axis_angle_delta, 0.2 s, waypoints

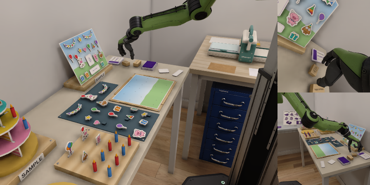R 398 -584 57, -19 -20 -96, 61 -79 5, 53, tips 15 13 124, 24 81 125, 6 81 125, -10 40 67. Base. Camera 479 602 522, -10 -86 -51, -99 12 -1

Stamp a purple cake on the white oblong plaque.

position: 1.1 0.4 -0.5; rotation: -0.44 -0.45 0.77 1.3; gripper: 5.2; thumb: 0.0 0.0 0.0; index: 0.0 -0.1 0.0; middle: 0.0 0.0 0.0; ring: 0.0 0.0 -0.1
base: 0.0 0.0 -0.1
